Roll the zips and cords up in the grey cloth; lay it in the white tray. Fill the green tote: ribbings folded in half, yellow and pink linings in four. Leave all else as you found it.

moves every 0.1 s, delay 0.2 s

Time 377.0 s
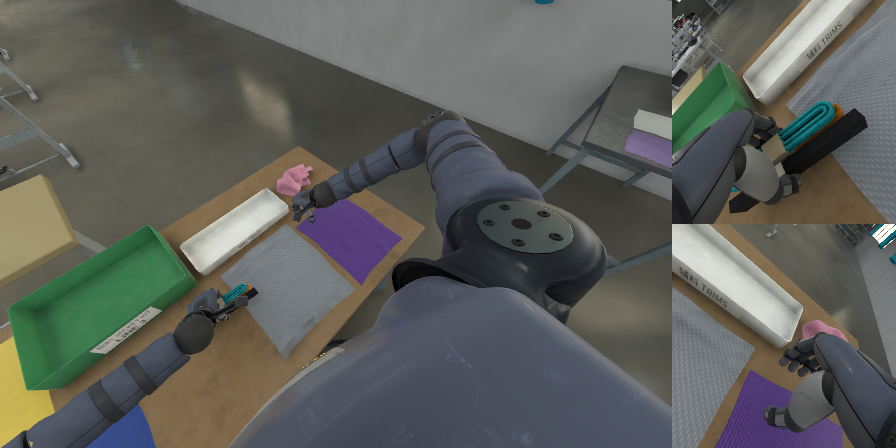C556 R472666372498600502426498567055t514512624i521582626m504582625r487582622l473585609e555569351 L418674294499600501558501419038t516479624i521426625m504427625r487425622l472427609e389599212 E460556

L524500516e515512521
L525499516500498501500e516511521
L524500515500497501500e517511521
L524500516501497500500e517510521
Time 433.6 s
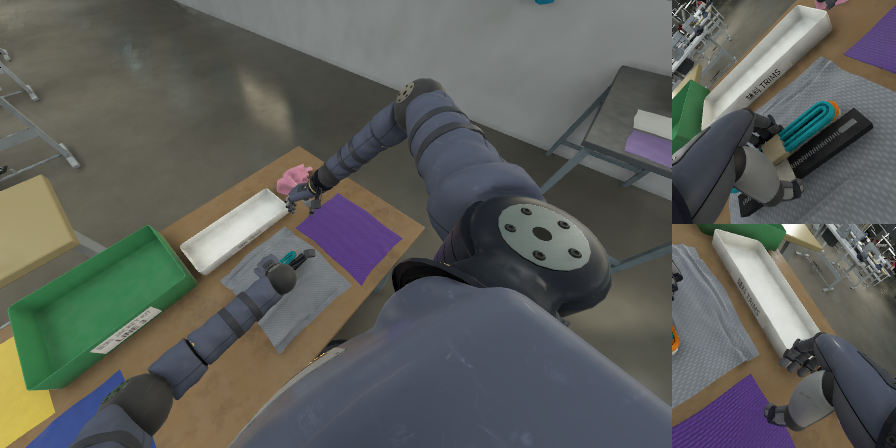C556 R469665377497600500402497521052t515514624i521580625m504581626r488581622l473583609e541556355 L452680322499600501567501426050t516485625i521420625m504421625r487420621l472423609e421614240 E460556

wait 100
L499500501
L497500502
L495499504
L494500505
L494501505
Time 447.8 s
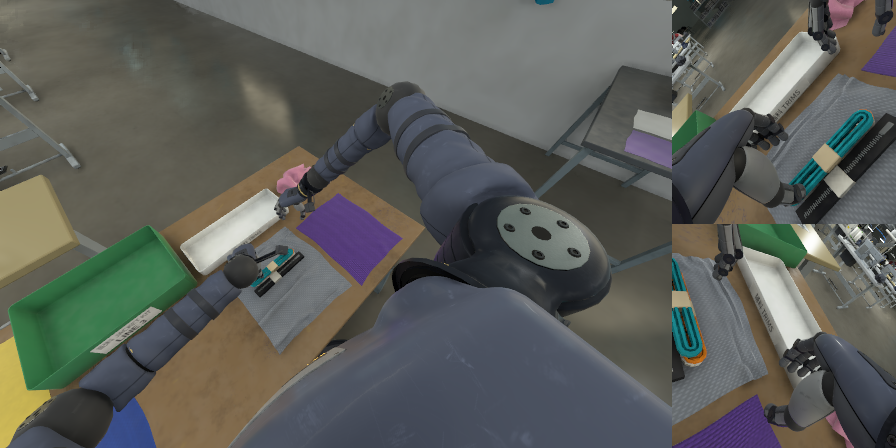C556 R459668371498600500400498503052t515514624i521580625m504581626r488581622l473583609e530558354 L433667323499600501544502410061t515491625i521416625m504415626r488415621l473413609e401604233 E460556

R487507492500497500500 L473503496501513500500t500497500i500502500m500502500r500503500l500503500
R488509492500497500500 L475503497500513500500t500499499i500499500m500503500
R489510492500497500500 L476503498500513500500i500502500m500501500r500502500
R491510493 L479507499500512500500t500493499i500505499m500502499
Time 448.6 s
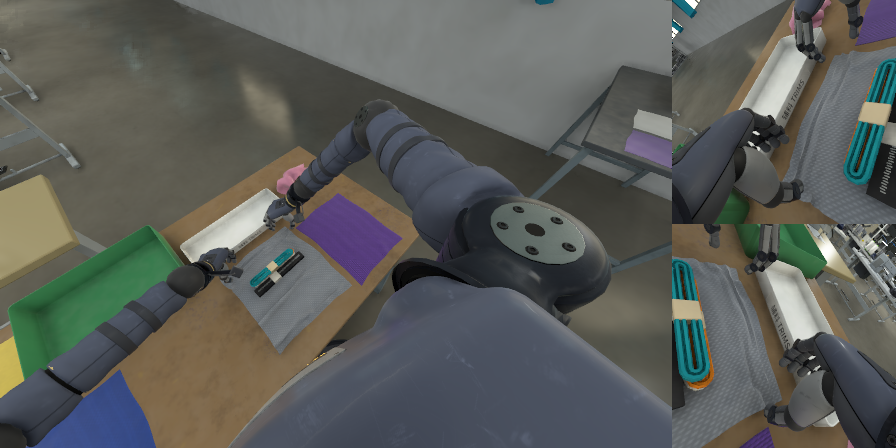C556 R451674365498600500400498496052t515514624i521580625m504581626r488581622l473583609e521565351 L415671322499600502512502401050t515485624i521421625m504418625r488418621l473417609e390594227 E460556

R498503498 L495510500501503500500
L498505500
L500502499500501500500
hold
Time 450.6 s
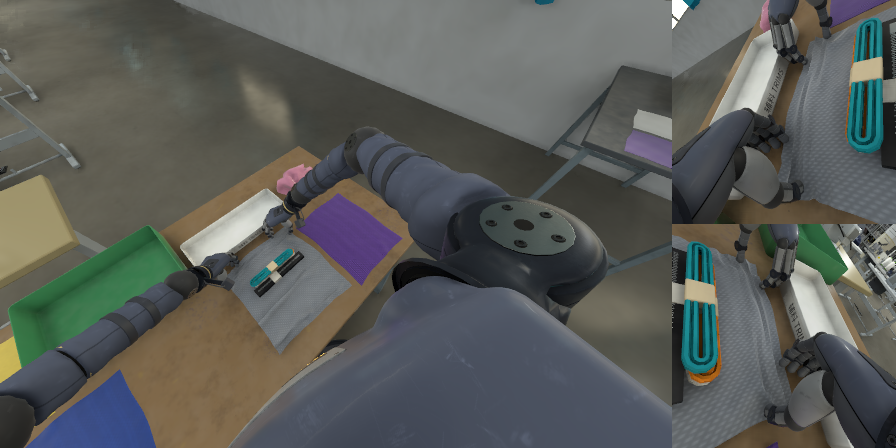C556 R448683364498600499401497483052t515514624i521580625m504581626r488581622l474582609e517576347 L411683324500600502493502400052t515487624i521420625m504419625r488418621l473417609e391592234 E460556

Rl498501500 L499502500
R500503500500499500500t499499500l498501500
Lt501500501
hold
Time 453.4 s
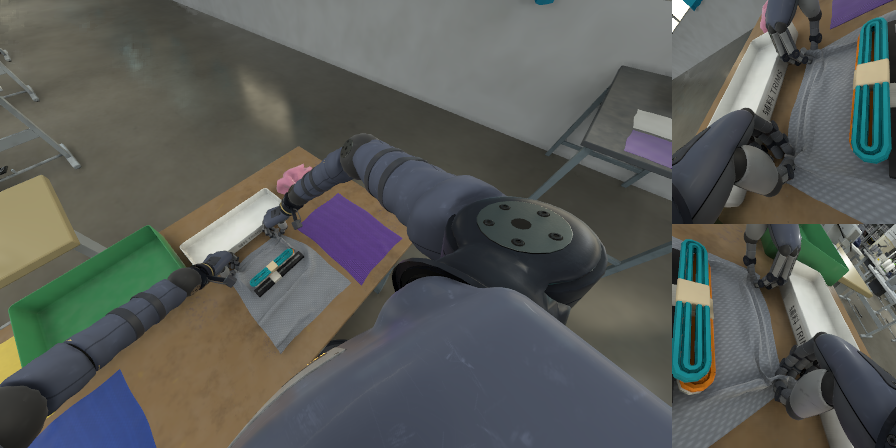C556 R445684364497600499402497483001t517544619i520559623m504562624r488561622l473563609e515578346 L412684327500600503493503400006t516459621i521440624m505437624r487439621l472437609e393592237 E460556

Rt499498502 Lt500500501r500503500l500503500
Rt499496502i500499501m500499501r500498500l500498500 Lt499503501i500501500
Rt499495502i500501501m500500501 Lt499505502r500502500l500502500
Rt499495502r500498500l500498500 Lt499505502i500500501m500500501r500502500l500502500
Rt500495502 Lt500505502
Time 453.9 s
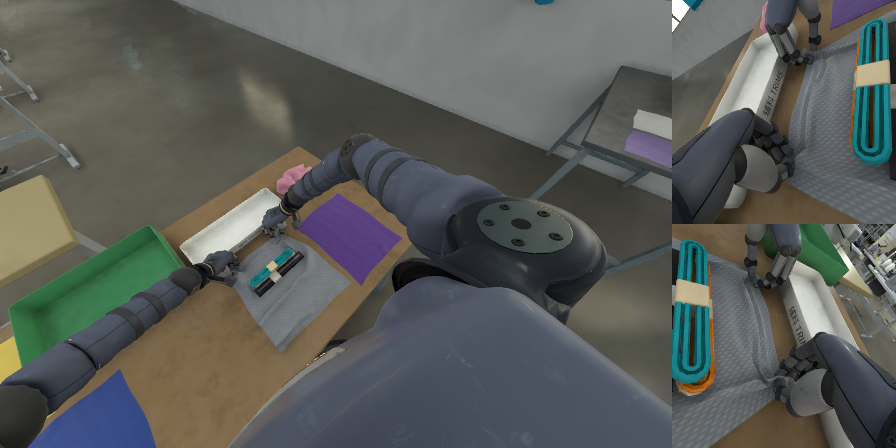C556 R445684364497600499402497483004t516540622i521558624m504561624r488558622l473560609e515578346 L412684327500600503493503400006t516461622i521440624m505439624r487442621l472440609e393592237 E460556

Rt500495502i500502501 Li500499501
Rt500494502r500499500 Li500500501r500501500l500501500
Rt500496502i500501501 Lt500502501m500501500l500501500
R501502500t500499501i500499500m500499500l500499500 L498502499i500501500r500501500
R501500500t500501500m500498500 L498501499t500499500i500502500m500502500r500501500l500501500
R501500501t501507497i500495498m500496499r500499500l500498500 Lt500494498i500505498m500503499r500502500l500502500
Rt501509497i500493498m500496499e504500500 L499500499t501492497
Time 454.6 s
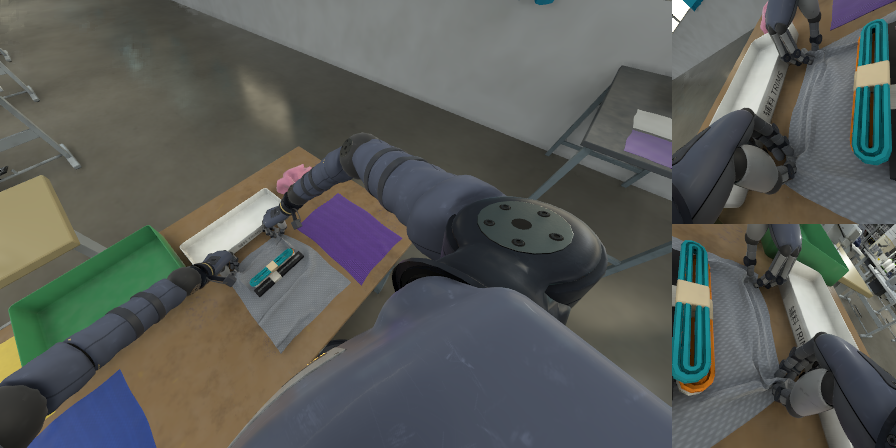C556 R445683364497600499402497483006t516539623i521559625m504561625r488556622l473558609e515577346 L412683327500600503493503400008t515463624i521441625m505440625r487444621l472442609e393592237 E460556

Rt501510497i500493498m500496499 Lt501491497i500506498m500503499
R500499499t501510496i500493498r500499500 Lt501488496i499507498m500504499
Rt501511496i499492498m500496499r500499500l499499500 Lt501488496
Rr500498500 Li499508497m500503499r500501500
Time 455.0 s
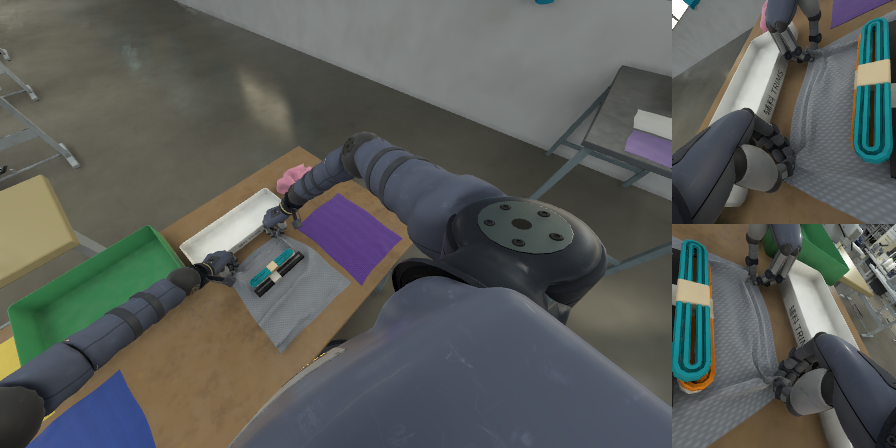C556 R446683364498600499402498483000t516543622i521557624m504558624r488555622l473557609e516577346 L412683326500600502493502400000t516458622i521444624m505443624r487446621l473444609e393592236 E460556

Ri499491497m500496499 Lt502489496i500510497l500501500
Rt501512495i500490496m500495498r500498500l500498500 Lm500502500r500502500l500502500
hold
Lt502489495i499511496m500502500r500502500l500502500
Lt502488495m500502499
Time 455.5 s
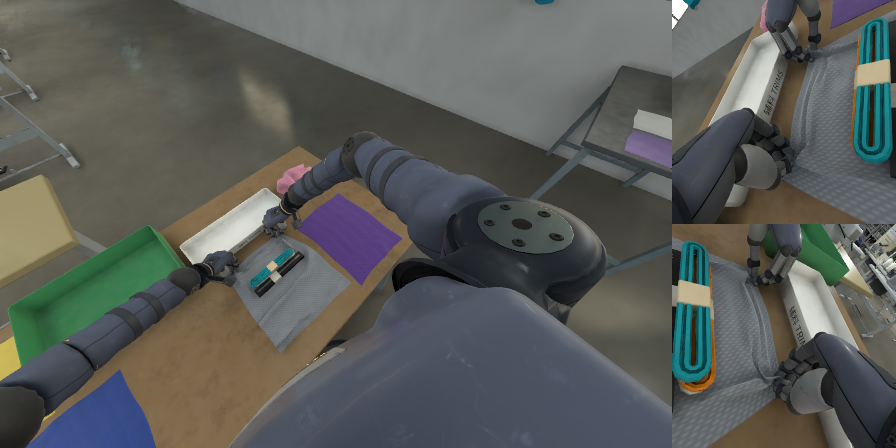C556 R446683364498600499402498483000t516543622i521557625m504557625r488553622l472554609e516577346 L412683326500600502493502400000t515455622i522444625m505447624r487448621l473446609e393592236 E460556

R500500500
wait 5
R501497500 L500497499
R501493499 L500493498
R502489499 L501489498
R504487497 L503487497
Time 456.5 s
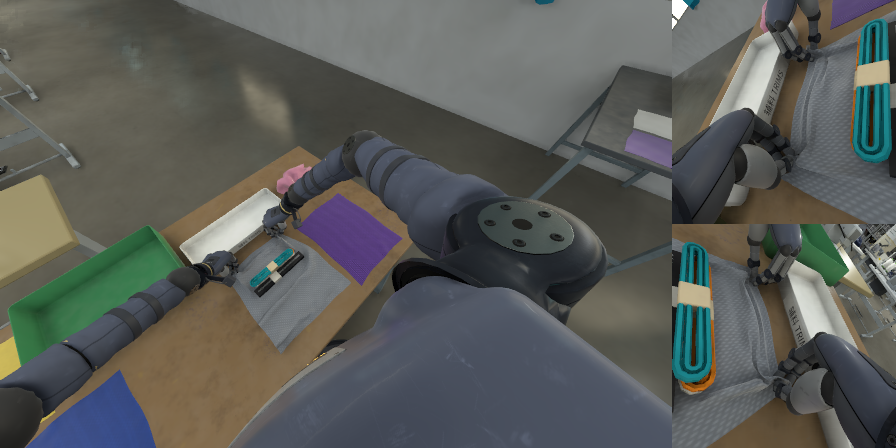C556 R446682364498600500402498483000t516543622i521557625m504557625r488553622l472554609e517575347 L412682326500600502493502400000t515455622i521444625m504447623r487449621l473447609e392591235 E460556

R506484496 L505484495
R507482494 L506482494
R508482493 L508482493
R510483492 L509483492
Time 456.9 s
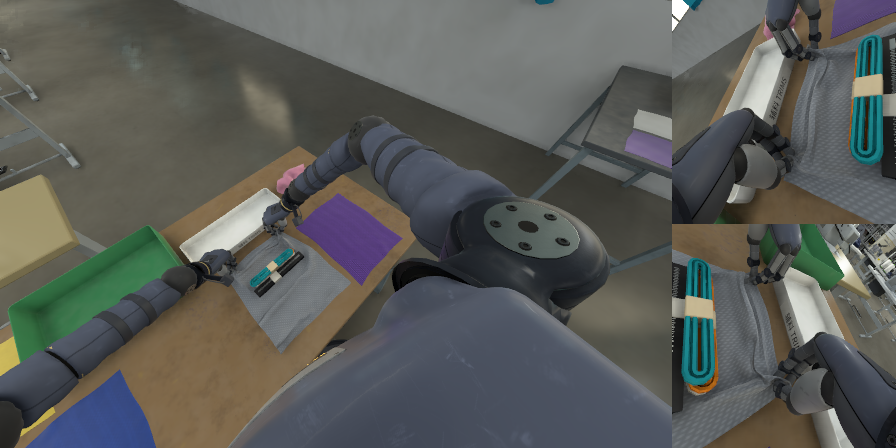C556 R448675362498600500402498483000t516543622i521557625m504557625r488553622l472554609e520568350 L414675324500600502493502400000t515455622i522443625m504447623r487449621l473447609e389589232 E460556

R510484491 L510485491
R511486490 L511486490
R512488489 L513488489
R513490488 L513490488
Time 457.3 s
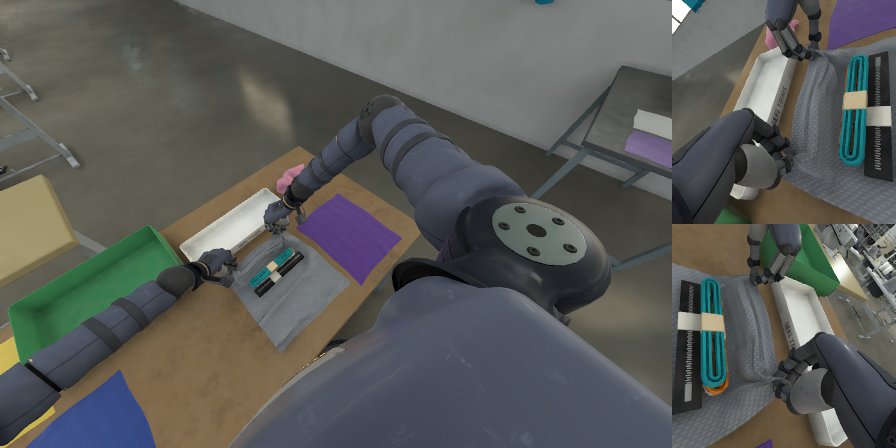C556 R452669358498600500402498483000t516543622i521557625m504557625r488553622l472554609e526560353 L418669320500600502493502400000t515455622i522443625m504447623r487449621l473447609e386588227 E460556

R514493487 L514494487
R515497486 L515497486e499502492
R516499486 L516500486e499503491
R516500487 L516500486e500505492
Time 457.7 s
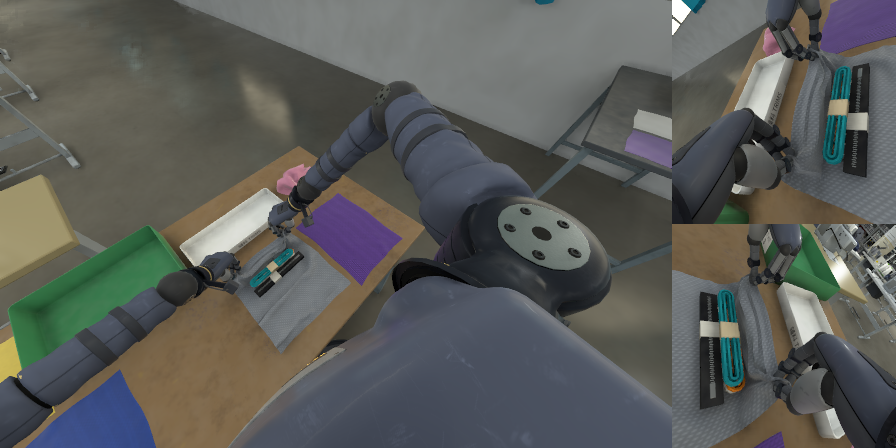C556 R459666352498600500402498483000t516543622i521557625m504557624r488553622l472554609e532557354 L425666314500600502493502400000t515455622i521443625m504447623r487449621l473447609e385589223 E460556

R516502486 L515502486
R515503486 L515503486
R514506487 L514506487
R513509488 L514509488
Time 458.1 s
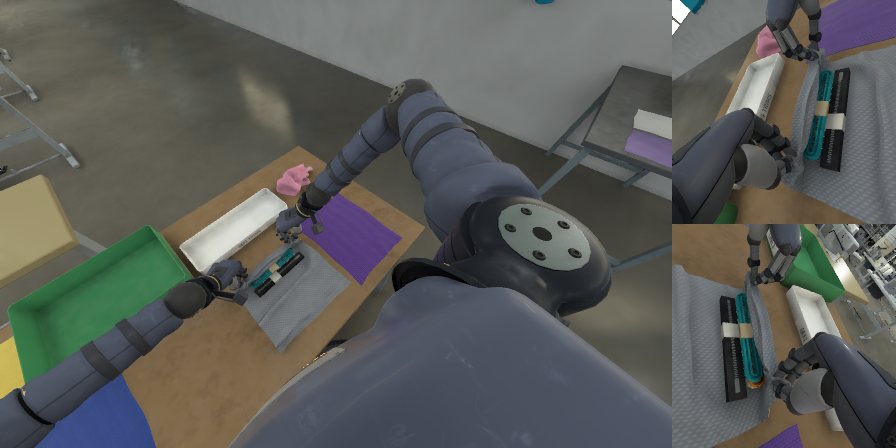C556 R465666347498600500402498483000t516543622i521557625m504557624r488553622l472554609e538557355 L430666309500600502493502400000t515455622i522443625m504447623r487449621l473447609e386592220 E460556

R513511489 L512511489
R511511490 L512511490
R509510492 L509510492
R507508494 L507508494
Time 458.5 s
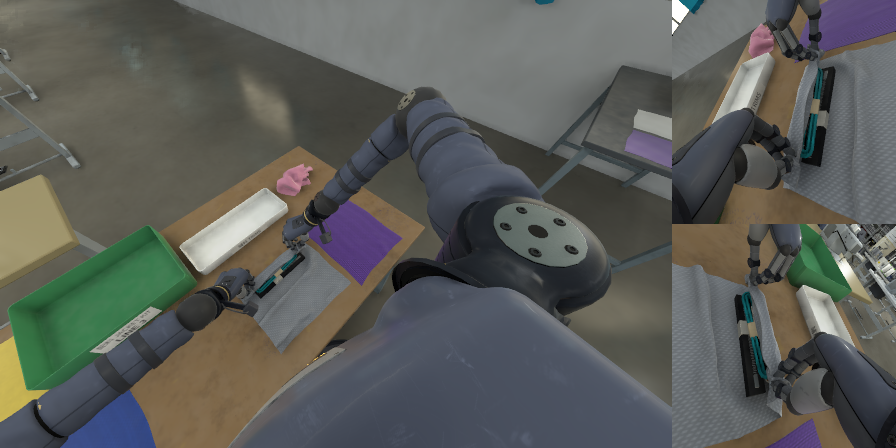C556 R470670342498600500402498483000t516543622i521557625m504557624r488553622l472554609e543561354 L436671304500600502493502400000t515455622i522443625m504447623r487449621l473447609e388596217 E460556

R505506496 L505507495
R504505497 L503505497
L501503498
hold
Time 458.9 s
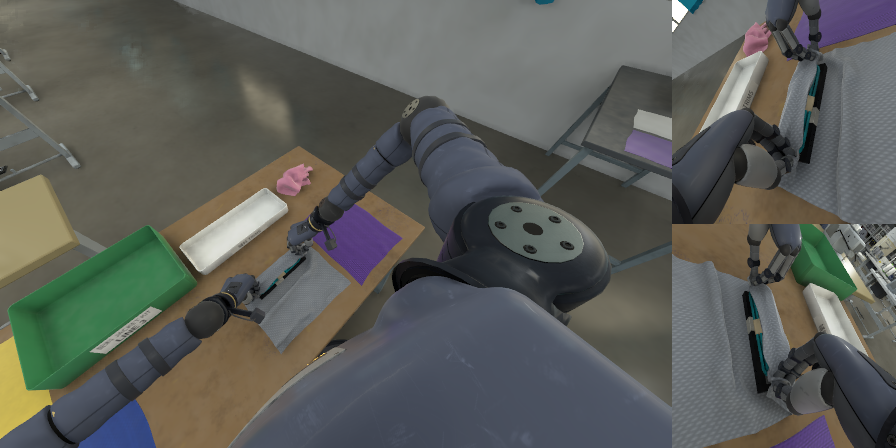C556 R472673340498600499402498483000t516543622i521557625m504557624r488553622l472554609e546564354 L438673302500600502493502400000t515454622i522443625m504447623r487449621l473447609e390599216 E460556

R500501500
L500500500
hold
hold
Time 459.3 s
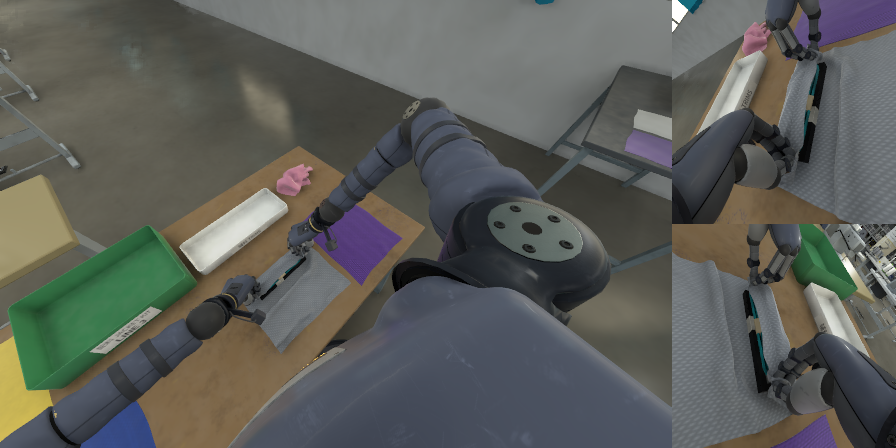C556 R472674340498600499402498483000t516543622i521557625m504557624r488553622l472554609e546564354 L438674302500600502493502400000t515454622i522443625m504447623r487449621l473447609e390599216 E460556

R501501499 L501501499
R503503498 L502503497
R505506497 L504505495
R506508496 L504507495
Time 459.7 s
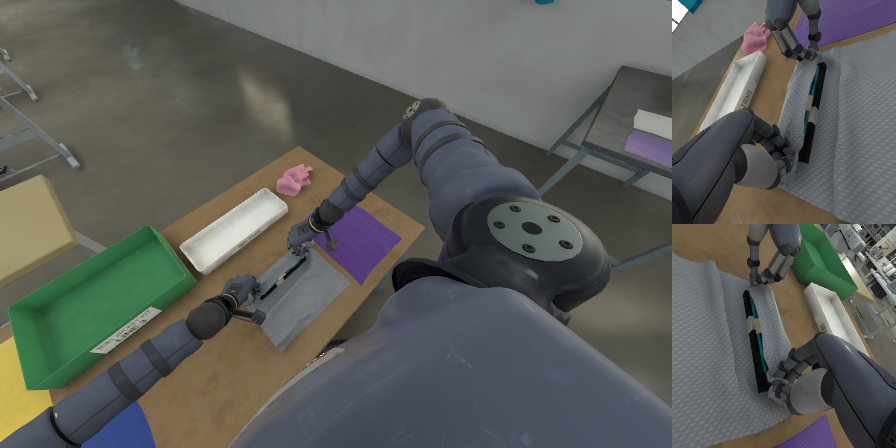C556 R473674339498600499402498483000t516543622i521557625m504557624r488553622l472554609e546565353 L439674301500600502493502400000t515454622i522443625m504448623r487449621l473447609e390600215 E460556

R506508497 L504508495m500501500
R506510496 L504510495
R505510497 L502510496
R504510498i499491497 L500508498
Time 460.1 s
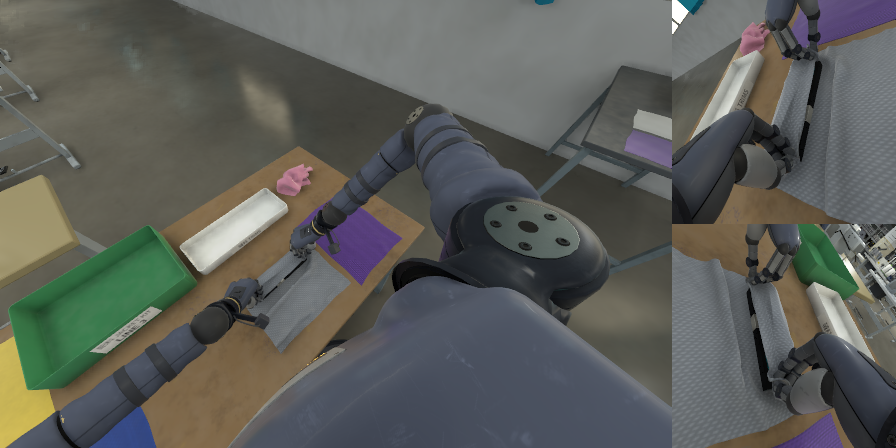C556 R474676339497600500402497483000t516543622i521556625m504556624r488553622l472554609e548567353 L440676300500600503493503400000t515455622i522444625m504449623r487449621l473447609e391602214 E460556

R502507501t500507497i499494498m500500501r500502500l500502500 L499507498t501494498i499508497m500497501r500498500l500498500
R504507500t499496501i499500500m500505502r500507500l499507500 L499504498t500505501i499502499m500494502r500494500l499494500
R505507500t499489502i500505500m500508502l500509500 L499503496t500514503i499495500m500491502r500489500l500493500
R504505501t498488502i500504500m500509502r500508500l500507500 Li499498500m499491503r500492500l500493500
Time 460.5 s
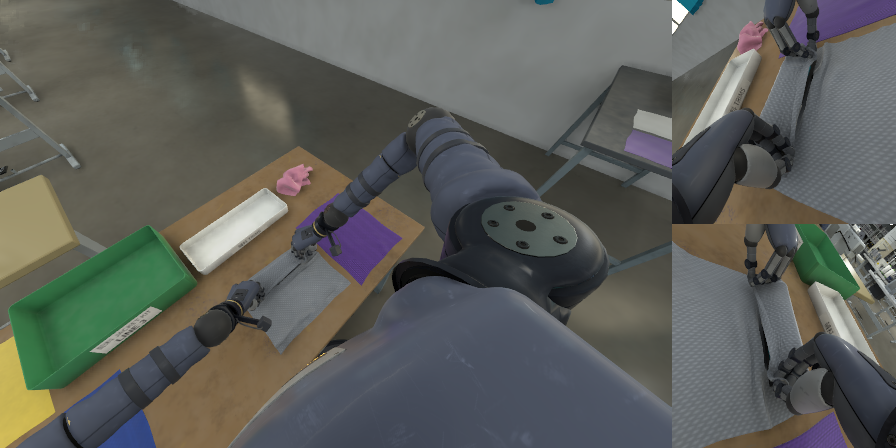C556 R475677338497600500402497483000t517543622i521558625m504554623r488555622l472556609e549568353 L441678299500600503493503400000t515454622i522442626m504448623r487447621l473445609e392602214 E460556

R503503500t499487502i500508500m500511502r500508500l500508500 L499501498t500516502i500492500m499487502r500491500l501492500
R502500500t499493501m500508502r500506500l500505500 L499499498t500506501i500497500m500495501r500497500l500494500
Rt500494500i500509500m500511501r500506500l500506500 L499499497t500507500i500493500m500493500r500493500l500492500
R502500500t500497500i500504500 L500500497t500502500i500497500m500498500r500497500l499496500
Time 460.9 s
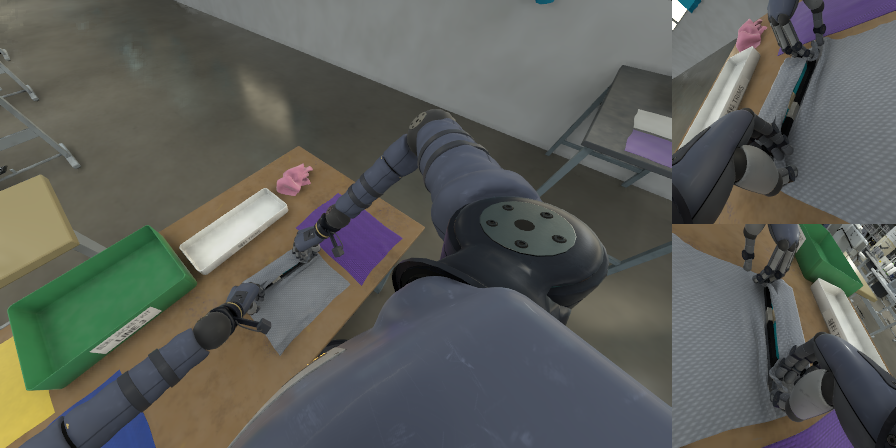C556 R477678338498600499402498483022t515529624i521566625m504566626r488565622l472567609e550569352 L440678297500600502493502400020t515471625i521436626m504435626r487436621l473435609e392602212 E460556

Rt500496500i500503500m501509500r500504500l500504500 Lt500505500i500495500m500496500r500494500l500494500
R501499501t500496500i500501500m501507499r500504500l500504500 L500500499t500503500r500497500l500497500
R501496500m500505500 L500496499t500504500i500497500m500497500r500496500l500496500e497496501
R501492499t500497500i500502500m500503500r500503500l500503500 L501492499i500498500m500497500e496494501
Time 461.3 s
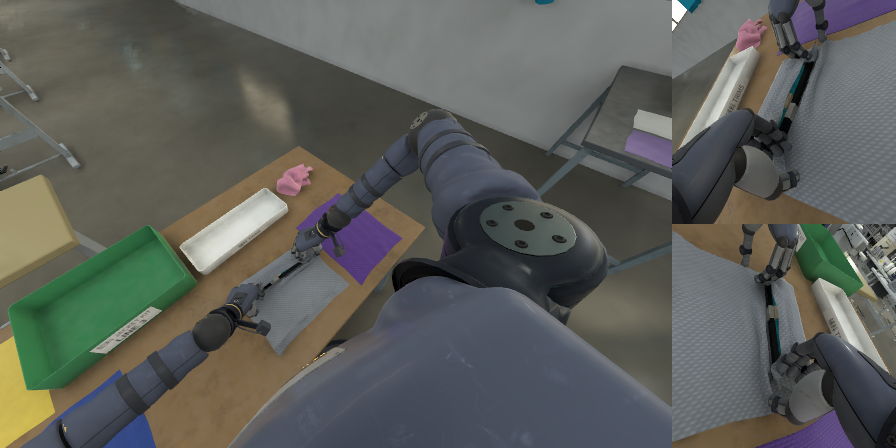C556 R478678338498600499402498483032t515525624i521570625m504574625r488569622l472571609e551569352 L440678297500600502493502400028t515475624i521432626m504432626r487431621l473429609e392602212 E460556

R502487497m500499500 L502487498t500502500i500498500l500498500e495494500
R504483496t500497500i500503500m500498500r500503500l500503500 L504483495t500503500i500497500m500497500r500497500l500497500
R508480494m500497500r500502500 L507480493t500503500i500497500
R509480492 L509480493
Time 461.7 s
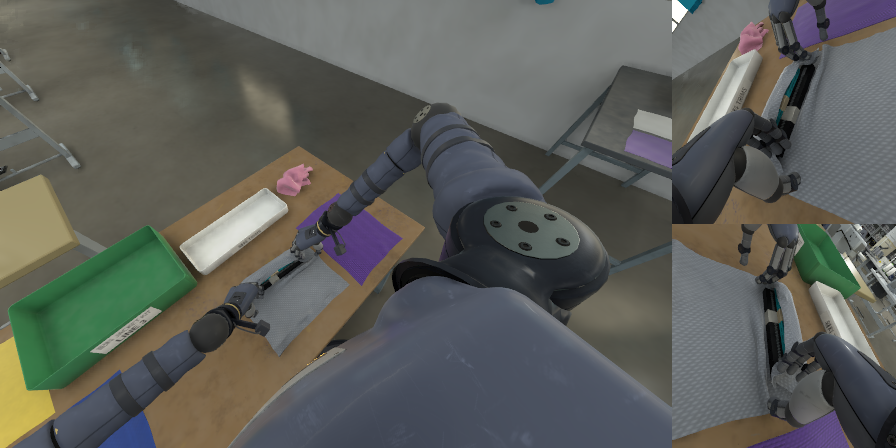C556 R479673337498600499402498483037t515522624i521572625m504576625r488572622l473574609e552564353 L441673296500600502493502400033t515477624i521429626m504429626r487428621l473426609e390600211 E460556

R506488494 L506488495
L502496498
hold
hold
